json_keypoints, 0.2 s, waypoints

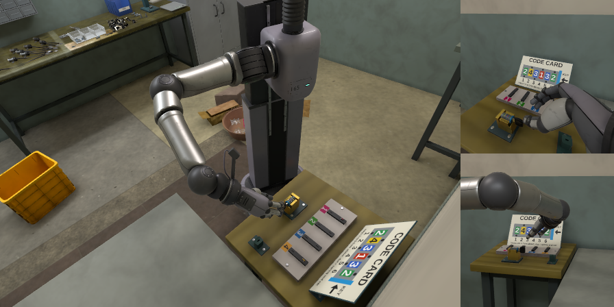R 467 -246 105, -24 66 -71, 93 38 4, 22, tips 12 22 105, 19 56 105, 5 57 105, -8 34 55. Base. Camera 847 -413 695, -70 13 -70, 29 95 -11
{"arm": {"points": [496.2, -324.8, 190.7, 448.2, -253.5, 104.4, 486.7, -237.9, 105.9], "thumb": [12.5, 22.1, 104.6], "index": [19.5, 56.0, 105.1], "middle": [5.5, 56.5, 105.4], "ring": [-8.1, 33.6, 55.5]}, "base": [0.0, 0.0, 0.000]}

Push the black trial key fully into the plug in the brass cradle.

{"arm": {"points": [499.9, -332.1, 207.9, 451.7, -260.8, 121.7, 490.1, -245.2, 123.2], "thumb": [12.5, 21.5, 104.6], "index": [19.3, 56.9, 105.1], "middle": [5.5, 56.6, 105.4], "ring": [-8.1, 33.6, 55.6]}, "base": [-0.1, 0.0, 0.000]}
